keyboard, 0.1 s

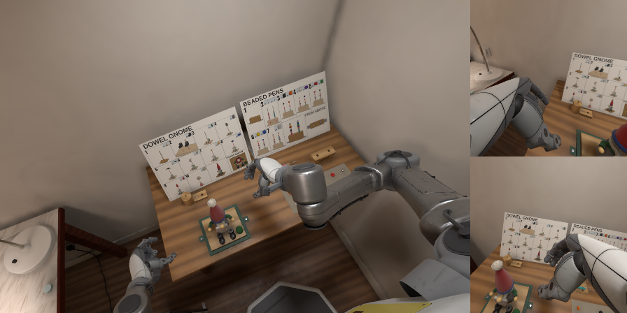R -6 662 312, -41 91 -10, -22 1 97, 48, tips 13 19 134, 26 82 136, 7 83 136, -11 43 71. L -307 777 156, 34 77 54, 84 0 -54, 46, tips 12 -8 134, 17 -93 135, 7 -47 80, -11 -44 71. Camera 983, -8 84 53, 100 9 0

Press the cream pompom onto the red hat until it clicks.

R> d4 w1
